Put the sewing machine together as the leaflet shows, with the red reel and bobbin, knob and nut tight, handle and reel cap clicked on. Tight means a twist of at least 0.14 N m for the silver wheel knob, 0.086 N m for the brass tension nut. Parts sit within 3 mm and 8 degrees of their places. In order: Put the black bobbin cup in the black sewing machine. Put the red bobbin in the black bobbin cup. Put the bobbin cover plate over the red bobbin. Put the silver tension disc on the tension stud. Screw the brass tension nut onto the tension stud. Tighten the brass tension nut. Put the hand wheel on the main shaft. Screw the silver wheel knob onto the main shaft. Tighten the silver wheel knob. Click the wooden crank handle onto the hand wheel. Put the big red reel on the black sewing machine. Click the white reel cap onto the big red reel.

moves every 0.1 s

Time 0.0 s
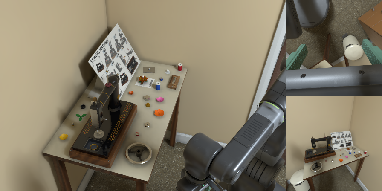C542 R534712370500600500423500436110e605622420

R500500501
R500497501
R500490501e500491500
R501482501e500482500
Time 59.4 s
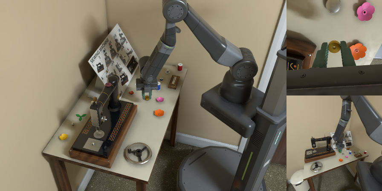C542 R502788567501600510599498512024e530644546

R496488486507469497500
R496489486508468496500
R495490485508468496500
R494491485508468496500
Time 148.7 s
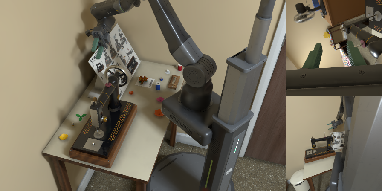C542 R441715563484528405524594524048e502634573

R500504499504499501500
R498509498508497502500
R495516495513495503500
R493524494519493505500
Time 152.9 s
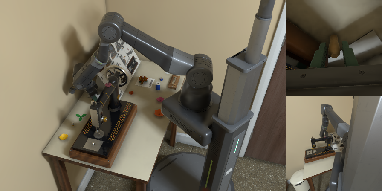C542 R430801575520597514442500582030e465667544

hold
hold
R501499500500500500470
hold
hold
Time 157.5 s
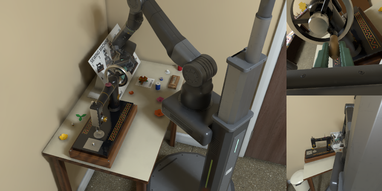C542 R467761574483521404417550526020e495661598

R498499491
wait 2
R498499493
R499499494500501500500
R500499498
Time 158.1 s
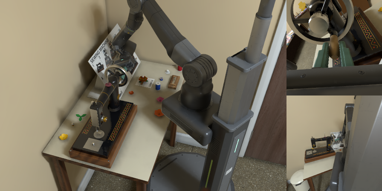C542 R467761574483521404417550526020e495661598

R501499501
R501499502
R501499503
R501499503
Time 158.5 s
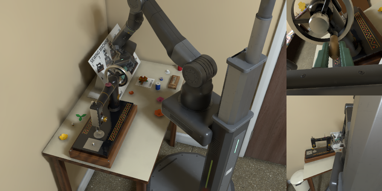C542 R467761574482521404417550526020e495661599

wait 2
R502500503500500500524
hold
R502500503
hold
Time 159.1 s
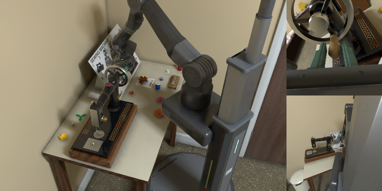C542 R467761575482521404417550526041e495661599

hold
hold
R501499501
R502499505
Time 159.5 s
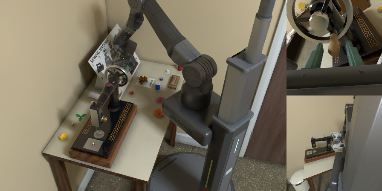C542 R467761576482521404417550526044e496662599

R505499511
R508500518
R512502524502500498500
R518505528506500495500
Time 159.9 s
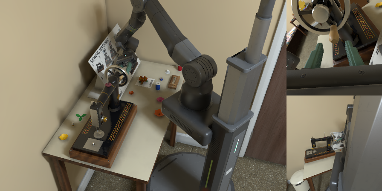C542 R470761583482523404418551527044e499663603

R527509530511500491500
R535513531517501487500
R541516532521501484500
R547518533524501483500
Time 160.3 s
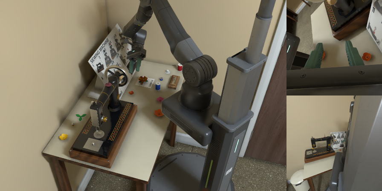C542 R487768599489551415430557543044e507657606

R550520535527501483500
R552519537528501483500
R553517539528501485500
R553516540528500487500
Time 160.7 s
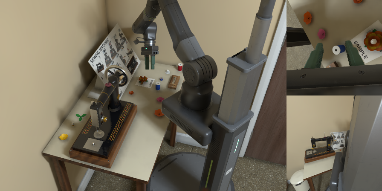C542 R510776616503582443444549567044e517648604

R552514541528498488500
R552513542528497490500
R552511542527496492500
R552509542525494494500
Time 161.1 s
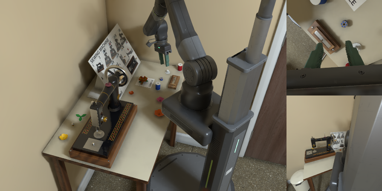C542 R533782635517596479446527580044e525644604

R550508542523492496500
R547509540522490498500
R540509534518490500500
R531508526513491501500
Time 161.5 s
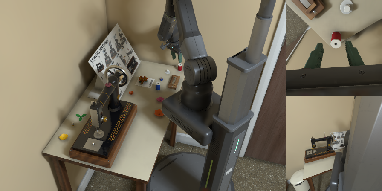C542 R552786652519598509436505577044e536644610

R520507518509494501500
R509507508505497500500
R503504502502498500500
R501501500
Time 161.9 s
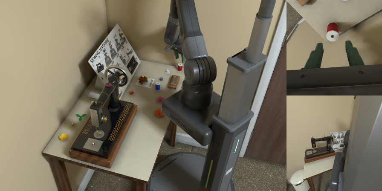C542 R556789656517597516432500574044e541647613

R500499499501500500500
R500499499
R500499499
hold
R500501499
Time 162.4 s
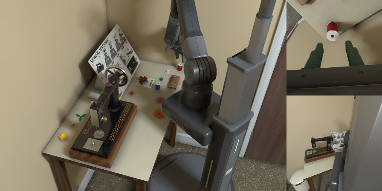C542 R556789656518597516433500574044e541647613

R500503498
R500508498
R500513498
R501517498
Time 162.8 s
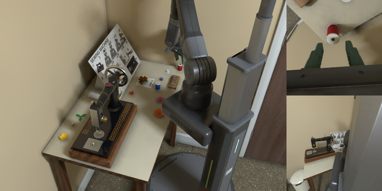C542 R556791656518597516432500574044e541650616

R501518498
R501517498
R500513498
R499509498
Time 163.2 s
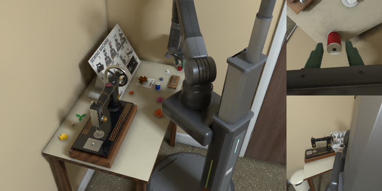C542 R557800655518597516433500574044e543656621

R500505499
hold
hold
hold
hold
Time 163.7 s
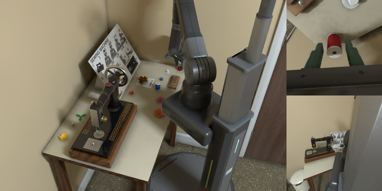C542 R557801655518597516432500574044e544657621

hold
R499499498
hold
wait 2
R500499499500500500495
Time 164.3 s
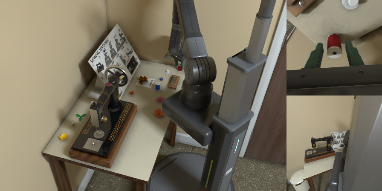C542 R556801655518597516432500574044e544657621

hold
hold
hold
R500499499500500500495
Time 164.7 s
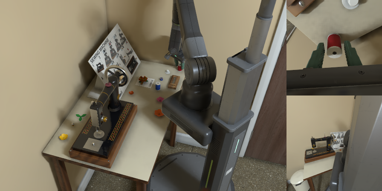C542 R556801655518597516433500574039e543657621

hold
R500500499500500500495
hold
R500499498501500500495
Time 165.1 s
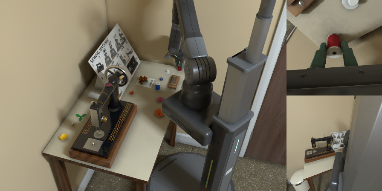C542 R556801655518597516433500574029e543657621

hold
R500499499
R499500499500500500505
R500497499
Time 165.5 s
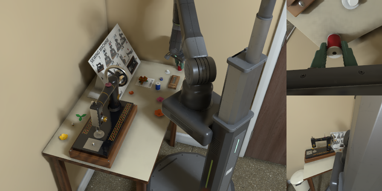C542 R556801655518597517433499574028e544657621

R500491499
R500483498
R499474497
R494467493499499499500
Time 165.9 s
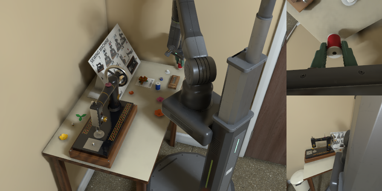C542 R556794655517597517433499574028e542651617

R488462485
R481461477498499498500
R474463468498498497500
R468465462498497496500
